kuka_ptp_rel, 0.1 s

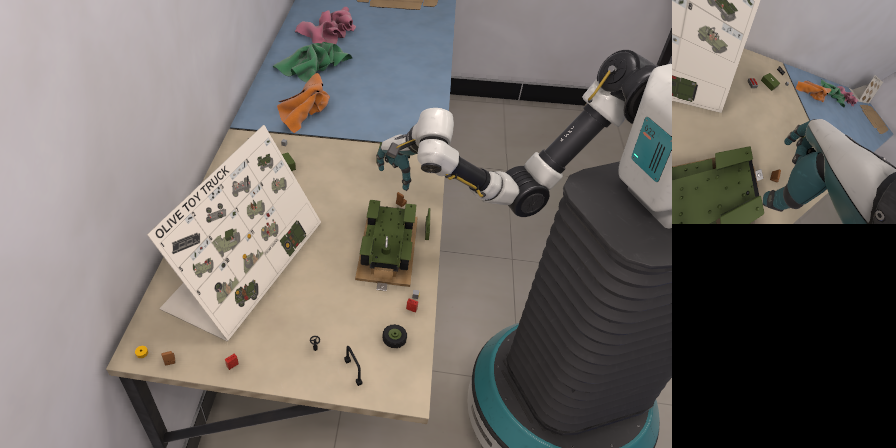R joints 34 -1 99 -38 -110 50, 500 -320 931, 0 0 -100, 35 -94 0, 52, tips 15 1 125, 15 93 125, 6 43 74, -10 40 66, -21 39 60. Torso joints 310. Base. Camera 950 735 1877, -20 -69 -70, -96 28 -1

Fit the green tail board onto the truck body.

GRIP(52.2)
SET_base({forward 3.5, left 1.4, turn_left -2.83})
